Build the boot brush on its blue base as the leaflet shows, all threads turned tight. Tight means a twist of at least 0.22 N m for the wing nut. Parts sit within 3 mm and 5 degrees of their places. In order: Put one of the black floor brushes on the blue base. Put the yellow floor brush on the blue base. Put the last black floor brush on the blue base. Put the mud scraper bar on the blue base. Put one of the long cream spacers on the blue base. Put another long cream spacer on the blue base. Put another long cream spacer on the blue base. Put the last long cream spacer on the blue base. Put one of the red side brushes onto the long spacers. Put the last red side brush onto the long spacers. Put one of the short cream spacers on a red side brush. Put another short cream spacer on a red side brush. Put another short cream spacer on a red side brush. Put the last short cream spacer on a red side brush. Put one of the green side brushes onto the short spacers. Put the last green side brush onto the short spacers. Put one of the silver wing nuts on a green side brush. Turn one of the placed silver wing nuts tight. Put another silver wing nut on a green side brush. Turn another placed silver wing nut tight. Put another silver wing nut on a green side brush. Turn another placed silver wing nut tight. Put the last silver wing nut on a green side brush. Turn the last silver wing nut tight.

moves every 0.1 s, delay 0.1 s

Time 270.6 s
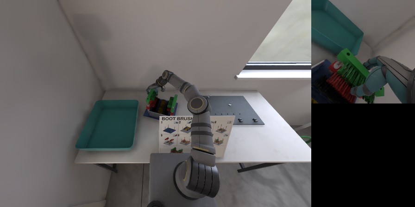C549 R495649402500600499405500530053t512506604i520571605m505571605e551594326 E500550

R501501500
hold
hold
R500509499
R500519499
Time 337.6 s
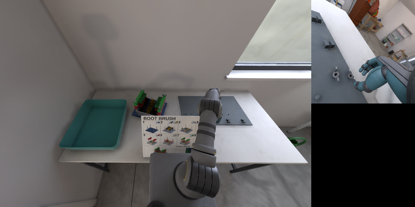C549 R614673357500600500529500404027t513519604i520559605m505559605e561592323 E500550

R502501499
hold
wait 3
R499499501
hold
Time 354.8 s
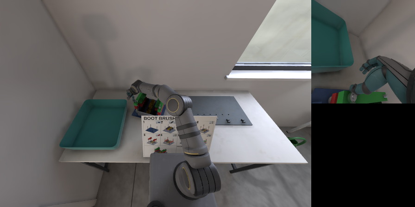C549 R454652395499600502433497574042t518509605i520564605m506564605e526584321 E500550

R518499505501493500500t495508499
R519499499500492500500t493506499
R517500493500492500500t492502500
R515501488500492500500t492498500e522495500
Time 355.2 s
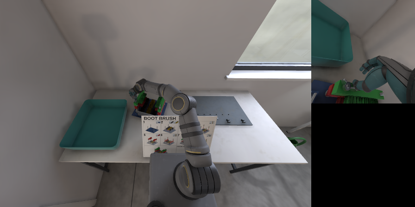C549 R459651396498600503427497568030t517522603i520564605m506564605e531585323 E500550

R508501484500492500500t494495501e518495499
R502500482500493500500t496493501e513495499
R494500483500493500500t499492501
R489500485500493500500t501493501
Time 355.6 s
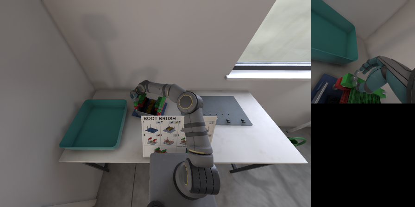C549 R461652390498600503420497560033t508519604i520564605m506564605e537583322 E500550

R485500490500492500500t503494501
R483499495500492500500t505496500
R483499501500493500500t506498500
R484499506500493500500t507501500
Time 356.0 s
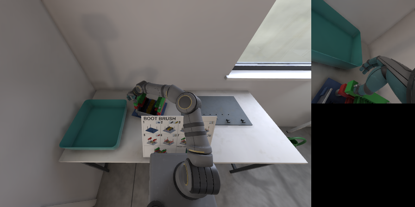C549 R456652387498600503415497552042t508510604i520564605m506564605e536585323 E500550

R488499511500493500500t507505500
R493500515500493500500t505508500
R500500516500493500500t503510500
R507500515501492500500t499510500
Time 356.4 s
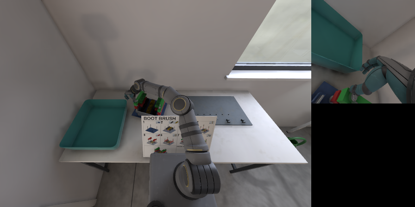C549 R452652391499600503410498544043t517509605i520564605m506564605e532592325 E500550

R513500512501492500500t497509499
R517500509501493500500t495506499
R519500503500493500500t493504499
R519501497500493500500t492500500
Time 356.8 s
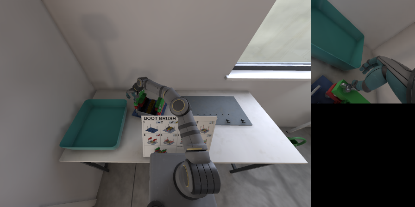C549 R456652394498600503406497534030t518521603i520564605m506564605e533597327 E500550

R517501491500492500500t492496501
R513501486500492499500t495493501
R506500482500492500500t497492501
R500500482500493500500t500493501
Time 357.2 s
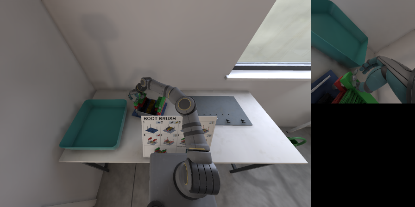C549 R460652390499600503403498525032t509519604i520564605m506564605e537595327 E500550

R496499485t502494501
R494498489500498500500t504495500
R495499494t505497500
R497499497t507499500
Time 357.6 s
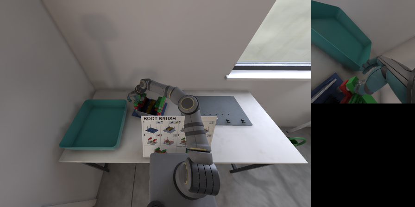C549 R459652386498600503402498520040t507512604i520564605m506564605e540593326 E500550

Rt508501500
Rt508503501
Rt508504500
Rt507505500
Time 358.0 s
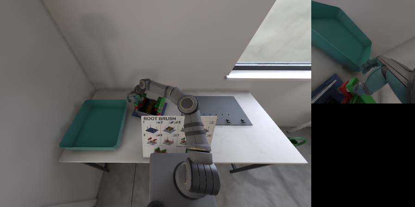C549 R458652385498600503402498520041t510510604i520564605m506564605e539593326 E500550

R500499499t504501500i500497500m500497500
R503499500499500500500t502500500i500491500m500495500
R505499501t501500500i500495500m500495500
R507499503498500499500i500495500m500495500
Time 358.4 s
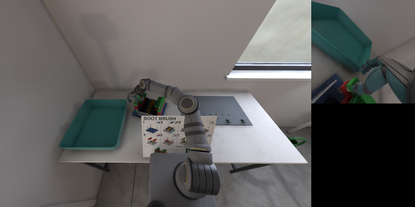C549 R459652385498600503402498520036t513511604i520559605m506561605e540593326 E500550

R508500504i500496500m500495500
R507500503499501499500t500507499i500497499m499498499
R506500502499501499500t501521496i499491497m499493497
R505499502t500505500i500499500m500499500
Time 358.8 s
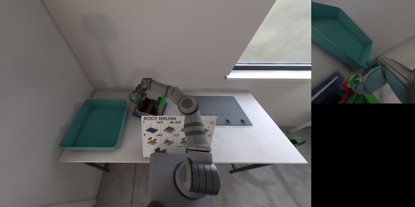C549 R461652386500600501402499520027t513515604i520554605m505556605e540594327 E500550

Rt500502501
R503500501t499500502m500503502
R502500501500503500500
R501499500500514500500t500508498i500497499m500496498
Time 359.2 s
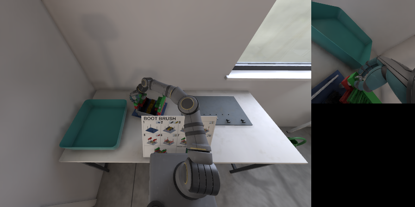C549 R462652387500600500402500521020t513522605i520554605m505555605e540594327 E500550

R500499500500527500500t500502500i500501500m500499500
R500499500500534500500m500499500
R500499501500536500500t500498501e486465484
R501500501500535500500
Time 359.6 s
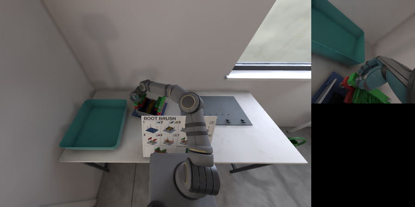C549 R462652387501600500414501551018t512524604i520554605m506556606e540586324 E500550

R501500502500535500500m499497499
R501499502500534500500
R501499502500533500500t502500500
R502499502500532500500m499497499
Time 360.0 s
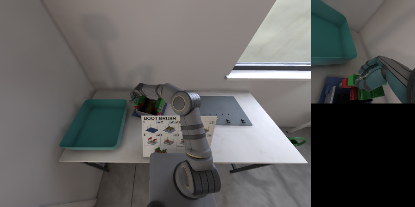C549 R461652387501600499444501583019t512523605i520554605m506556605e530575317 E500550

R502499502500532500500m499496499
R502499502501531500500t502502499
R502499502501530500500
R503499501500529500500t503503499m499496499
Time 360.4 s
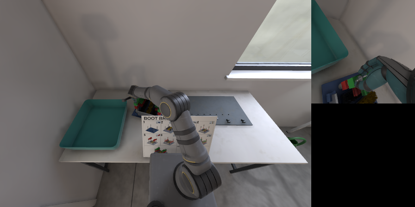C549 R461652388500600500484500599020t511522604i520554605m506555606e516572309 E500550

R503499501500528500500
R503499501500527499500
R503499501500526499500t503507499i500498500
R503500500500526499500t503512498i500496499m499494498
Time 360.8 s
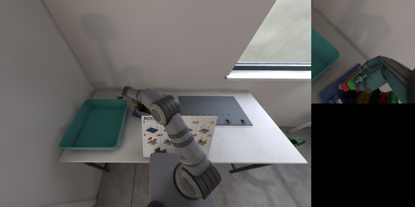C549 R461652388500600500514500599021t510521604i520554605m506555606e511574308 E500550

R504500500499525500500t504513497m499494497
R504499500499524500500
R504499500499523500500t505508498m499496498
R503500500500522499500t505505500i500501501m499497499
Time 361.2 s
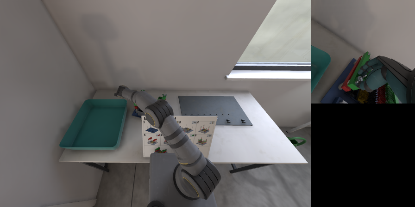C549 R461652388499600500543500590015t507525604i520551604m506555606e505580308 E500550

R504500500500520499500t506504500
R504500499499513499500t507504500i500502501m498497499
Rt508504500
Rt508503500m498498499
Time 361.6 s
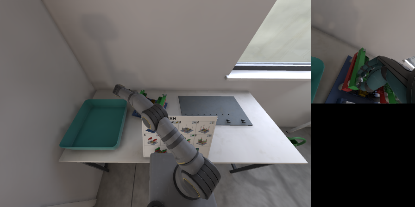C549 R461652389500600500560500580018t505523604i520552605m507556606e501588309 E500550

Ri500501500
hold
Rt508503500
hold
R504500498499499500500t508502500m499498499
R503500498499487500500t508501501i500502500m499500499
R503499498499474500500t508498501i500504500m498502499
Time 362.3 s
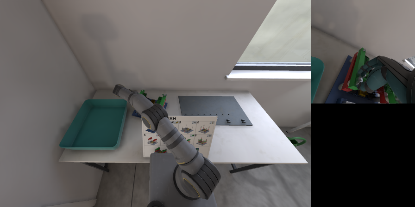C549 R461652389500600500558500581019t505523604i520553605m507555606e501588309 E500550

R503498497499467499500t507497501i500505500m498504500
R501496497499469499500t505498500m499503500e522473498
R500490497499478500500m499502500
R500484498500487501500
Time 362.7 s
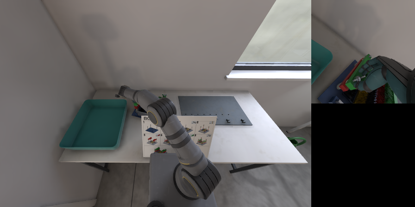C549 R462651388501600500524500597026t513520605i520558605m506559606e507578308 E500550

R503481499m500500499
R506483499m500499500
R506489499
hold
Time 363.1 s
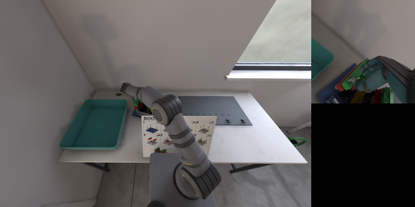C549 R463645388500600500517500599026t513520604i520559605m505559605e511572307 E500550

R501498500
hold
hold
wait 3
R501489500
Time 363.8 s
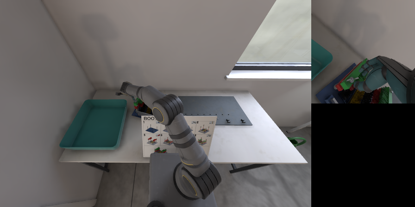C549 R463644388500600500517500599026t513520604i520559605m505559605e512572307 E500550

R501477500
R502462500
R501452500
R501442500
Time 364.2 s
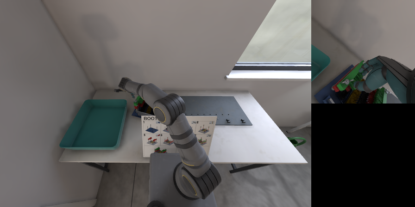C549 R463635388500600500517500599026t513520604i520559605m505559605e513570305 E500550

R501435500
R502431500
R501431500
R501436500
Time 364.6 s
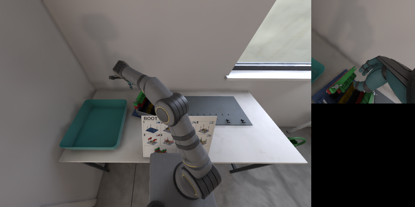C549 R463611388500600500517500599026t513520604i520559605m505559605e514567303 E500550

R501445500
R501465500
hold
hold
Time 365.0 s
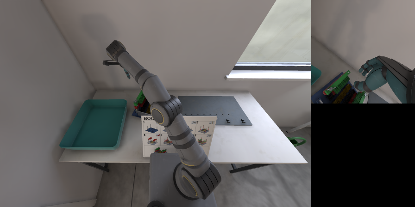C549 R463593388500600500517500599026t513520604i520559605m505559605e510571305 E500550

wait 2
R503502501499499499500
R507509504496497498500
R514519508493493498500
R523529512490489497500
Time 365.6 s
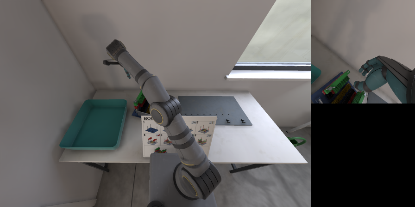C549 R463594388501600498515502599026t513520604i520559605m505559605e510573306 E500550

R533538515487485498500e519500511
R542547518485483499500e522502513
R552553519484482502500e526502515
R564557519484482506500e533501515
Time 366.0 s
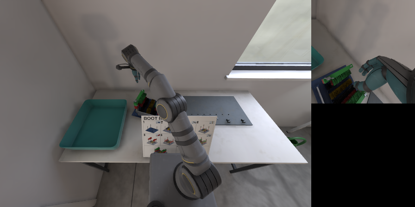C549 R476610394506598481495519598026t513520604i520559605m505559605e519573312 E500550

R575558518487483511500e538501514
R586558517491486514500e542502512
R596556515497491516500e545502509
R606553512504497517500e546501506
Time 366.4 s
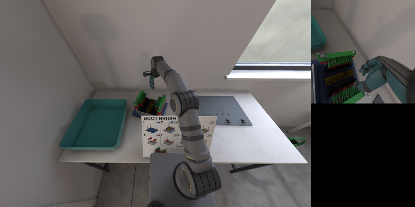C549 R500629399500594467475532591026t513520604i520559605m505559605e530573316 E500550

R616550506509504515500e547500501
R625547498514510510500e547500497
R632544488516515504500e546500494
R634541476516519499500e543500491
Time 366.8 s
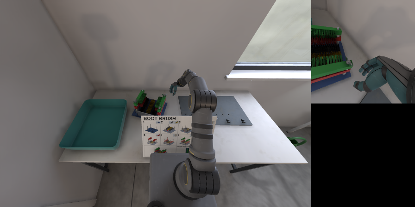C549 R541649402482595476472519594026t513520604i520559605m505559605e547574317 E500550

R632537463513522494500e539500489
R623535452509524490500e535500487
R610531444505523488500e530500486
R593526441502521487500e524500487
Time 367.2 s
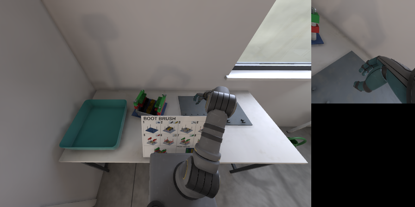C549 R590664391483599498499502600026t513520604i520559605m505559605e562574313 E500550

R573521444500518489500e519499488
R553515453499514491500e514499491
R534510467498509494500
R517505483
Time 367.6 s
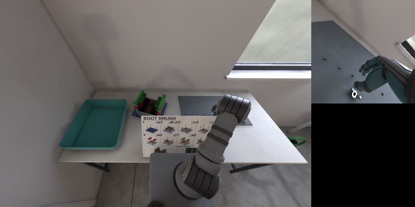C549 R622673368498600501525499597026t513520604i520559605m505559605e571574308 E500550

hold
R501500499
hold
hold
hold
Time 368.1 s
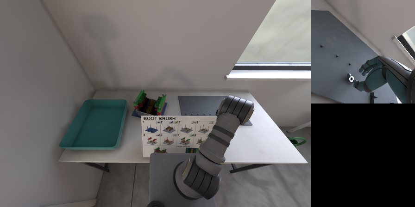C549 R624674365500600500527500596026t513520604i520559605m505559605e572574308 E500550

hold
R499499501
R498499501
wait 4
R500500500
hold
hold
hold
R498510500500498499500
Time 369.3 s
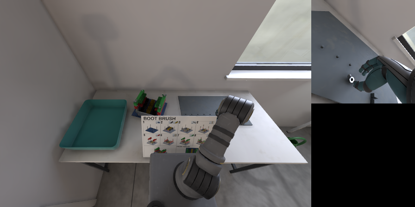C549 R624673366500600500527500596026t513520604i520559605m505559605e571574308 E500550

R496520500500496499500
R496524500
R497521500500498500500
R499513500500499500500
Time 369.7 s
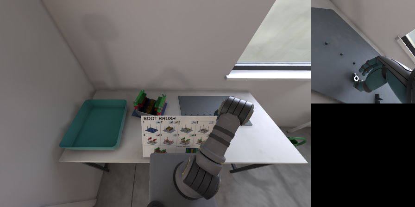C549 R623679366500600500523500597026t513520604i520559605m505559605e573577309 E500550

hold
R500501500
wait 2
Rt500505500i500495500m500495500
hold
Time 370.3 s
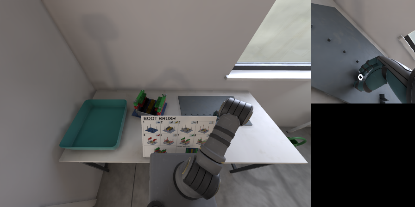C549 R623682366500600500523500597025t513520605i520558605m505558605e575579309 E500550

Ri500495500m500495500
Rt500505500i500495500m500495500
Rt500505500i500495500m500495500
Rt500506500i500495500m500494500
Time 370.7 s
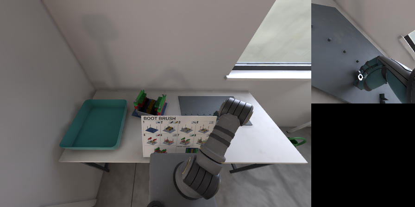C549 R623682366500600500523500597016t513523605i520552605m505552606e575579309 E500550

Rt500507500i500496500
Rt500507500
Rt500506498i500498499m500498499
Rt500510496i499496498m500496497
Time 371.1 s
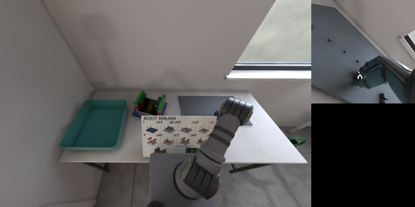C549 R623682366500600500523500597010t513526606i520549606m505549606e575579309 E500550

Rt500508497i499497499m500497498
Rt500510497i499495499m500495498
Rt501511497
Rm500494498
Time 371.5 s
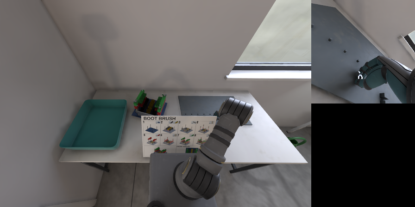C549 R623682366500600500523500597009t513526605i520548606m505548605e575579309 E500550

hold
hold
R497491501
R493481503
R483472509500501500500
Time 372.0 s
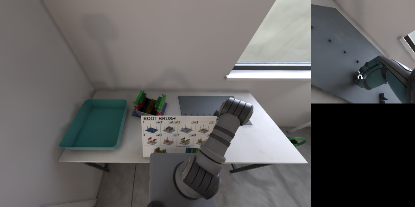C549 R622681366500600500523500597009t513526605i520548606m506548606e574578309 E500550

R472470514
R459469520500502500500
R451469524500503500500
R446468526500503500500
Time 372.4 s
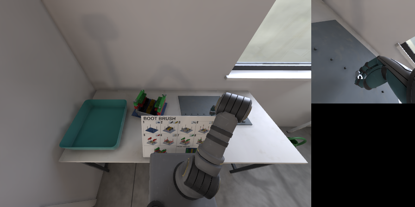C549 R608668373501600500525500597009t513526605i520548606m506548606e563568307 E500550

R445468526500503500500
R445468526
R446469526499502501500
R446469527499503501500
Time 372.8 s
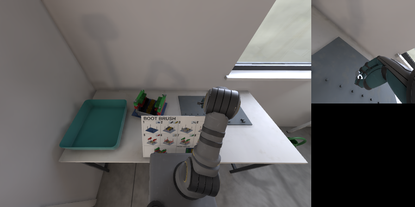C549 R588656382501600500528500596009t513526605i520548606m506548606e548562305 E500550

R447469527500503500500e448500500
R450471525500503500500
R456475521500503500500
R472484513
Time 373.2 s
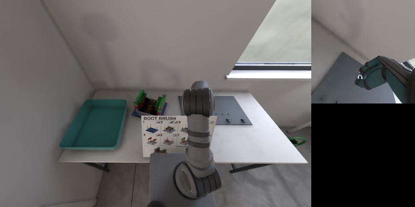C549 R570645391501600500531500595009t513526605i520548606m506548606e531562305 E500550

R488493506
hold
hold
R500500500
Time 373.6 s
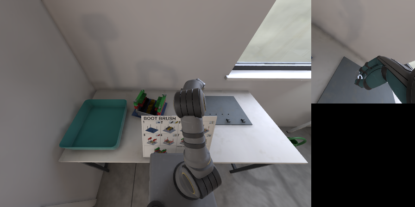C549 R567644393501600500532500595009t513526605i520548606m506548606e528562305 E500550

B500501500
B500508499
B500522499
B500538498
B499549497
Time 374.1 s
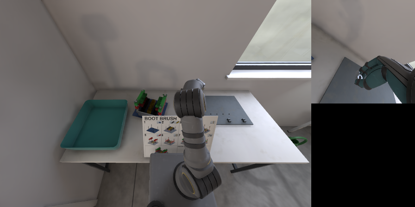C549 R566644393500600500532500595009t513526605i520548606m506548606e526563305 E500550

B499555497
B500556497
B500553497
B500544497
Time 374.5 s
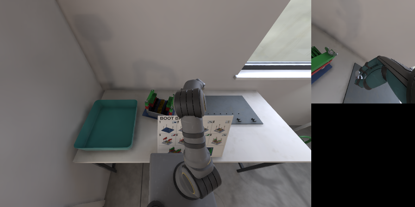C549 R567643393501600500532500595009t513526605i520548606m506548606e526562305 E500550

B500531498
B500515499
hold
hold
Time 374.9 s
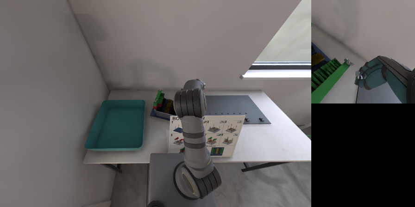C549 R568643393501600500532500595009t513526605i520548606m506548606e529562305 E500550

hold
hold
hold
hold
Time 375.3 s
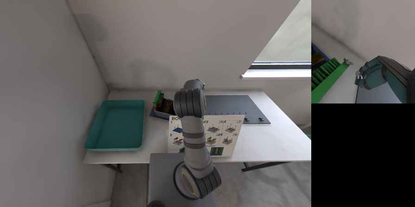C549 R567644393500600500532500595009t513526605i520548606m506548606e528562305 E500550

R484499508500501500500
R466499516
R451499524500502500500
R445499527500502500500
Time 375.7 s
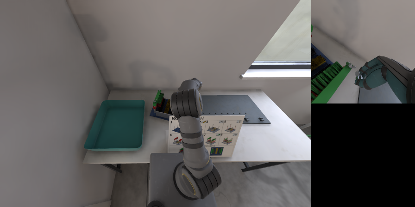C549 R561643395500600500533500594009t513526605i520548606m506548606e524564306 E500550

R442499528500503500500t502510498i499494498
R441499528
R441500528501502500500
R441501529501502500500
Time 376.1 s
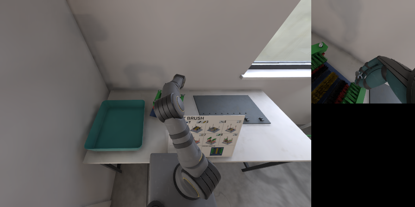C549 R540643406500600499536501593009t514526605i520548606m506547605e512573308 E500550

R442501528501503501500
R446503526500503501500
R456508521t499510497m499497498
R468513515t499509497i499495498
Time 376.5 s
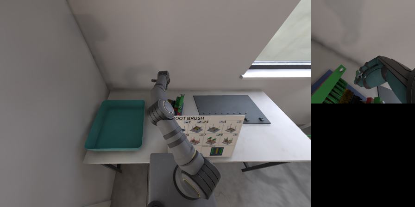C549 R519644416500600500539500592008t515526605i521548606m506547605e506586313 E500550

R482510508m500497499
Rt499510497
R499500501i498495498
Rm500495498
